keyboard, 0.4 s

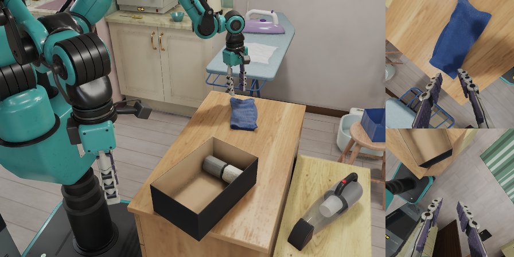R -170 458 476, 0 100 0, 22 0 -97, 39. L 146 645 1182, 7 100 -2, -82 5 -57, 40. Camera 715, -2 57 82, 100 4 0

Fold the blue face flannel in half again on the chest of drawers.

L> d16 r5 w4 k3 q27 j4 z6
